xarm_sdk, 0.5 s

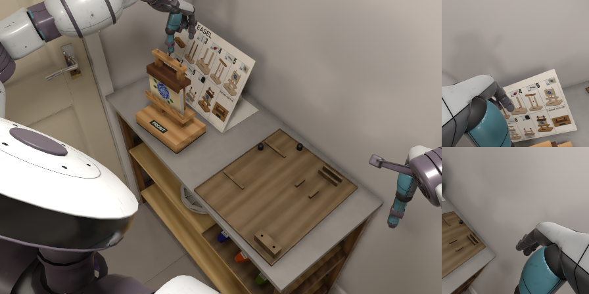R 576 -387 421, 0 0 -100, 100 0 0, 119, tips 21 -14 152, 30 130 154, 6 130 155. L 837 364 376, -9 -2 -100, -99 4 9, 55, tips 21 -7 153, 22 -111 155, 9 -54 93. Base. Camera -27 -307 1129, 55 34 -76, 52 -86 0
right.set_servo_cartesian([575.5, -387.3, 421.2, -179.9, 0.0, 90.0])
right.set_gripper_position(850)
right.move_thumb(21.3, -13.6, 151.9)
right.move_index(29.9, 129.6, 153.6)
right.move_middle(5.7, 130.3, 154.5)
left.set_servo_cartesian([836.6, 364.3, 375.7, 174.6, -1.6, -92.1])
left.set_gripper_position(392)
left.move_thumb(21.4, -7.4, 153.3)
left.move_index(21.5, -110.9, 154.9)
left.move_middle(8.6, -54.3, 92.7)
base.move(0.0, 0.0, 0.0)

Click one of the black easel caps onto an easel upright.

right.set_servo_cartesian([575.7, -387.2, 421.4, -180.0, 0.0, 90.0])
right.move_thumb(21.2, -13.5, 151.9)
left.set_servo_cartesian([845.7, 240.3, 368.0, 175.4, -1.0, -78.6])
left.set_gripper_position(196)
left.move_thumb(21.3, -26.2, 153.3)
left.move_index(21.4, -90.1, 154.9)
left.move_middle(8.4, -54.0, 92.4)
base.move(0.0, 0.1, 0.0)
